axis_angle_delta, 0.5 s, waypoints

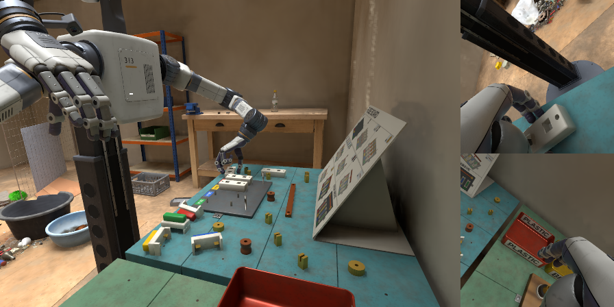R 385 -430 1090, 0 0 -100, 100 0 0, 96, tips 15 -12 123, 21 106 124, 4 106 125, -13 107 122, -28 104 102. L 355 190 821, 6 -20 -98, 96 27 0, 46, tips 15 -16 124, 24 -77 126, 6 -78 125, -10 -40 66, -21 -39 59. Base. Camera 734 -684 1138, -38 89 -25, 92 38 -5

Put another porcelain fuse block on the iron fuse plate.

right position: 0.0 0.0 0.0
left position: 0.0 0.0 0.0; rotation: -0.80 -0.17 0.57 0.5; gripper: 3.5; thumb: 0.0 -0.5 0.0; index: 0.0 0.6 0.0; middle: 0.0 0.5 0.0; ring: 0.0 0.0 0.0; little: 0.0 0.0 0.0
base: 0.0 0.0 0.0
